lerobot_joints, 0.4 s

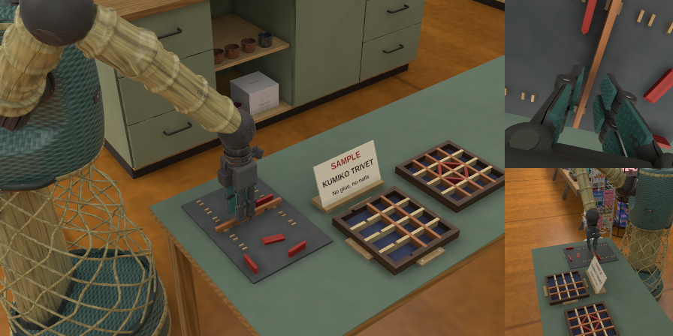R joints 143 34 13 122 -62 -40 7, 615 -300 49, 1 0 -100, 62 -78 0, 24. Torso joints 621. Base. Camera 746 -1398 982, -7 80 -59, 100 7 -3
{"j1.pos": 142.8, "j2.pos": 33.9, "j3.pos": 13.2, "j4.pos": 121.9, "j5.pos": -62.3, "j6.pos": -40.1, "j7.pos": 6.7, "grip.pos": 21, "t1.pos": 621.3, "forward.pos": 0.0, "left.pos": 0.0, "turn_left.pos": 0.0}

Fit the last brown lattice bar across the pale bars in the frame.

{"j1.pos": 139.5, "j2.pos": 32.4, "j3.pos": 15.1, "j4.pos": 119.8, "j5.pos": -62.5, "j6.pos": -39.1, "j7.pos": 7.8, "grip.pos": 21, "t1.pos": 621.4, "forward.pos": 0.1, "left.pos": 0.0, "turn_left.pos": 0.0}
